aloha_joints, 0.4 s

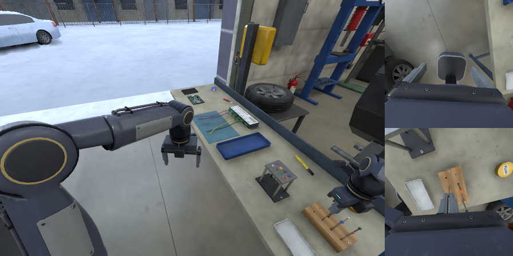R joints 23 10 -14 100 -16 58 -43, 350 -469 126, 0 0 -100, 23 -97 0, 3. L joints -25 25 3 91 -19 75 34, 438 79 216, 0 0 -100, 0 -100 0, 110. Torso joints 479. Base. Camera 59 6 686, 78 7 -62, 9 -100 0
[-0.438, 0.430, 0.047, 1.582, -0.340, 1.313, 0.600, 1.00, 0.410, 0.182, -0.238, 1.751, -0.272, 1.015, -0.751, 0.02, 0.479, 0.000, 0.000, 0.000]

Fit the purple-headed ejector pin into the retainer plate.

[-0.438, 0.431, 0.047, 1.582, -0.340, 1.314, 0.599, 1.00, 0.331, 0.114, -0.196, 1.608, -0.289, 1.253, -0.688, 0.00, 0.479, 0.000, 0.000, 0.000]
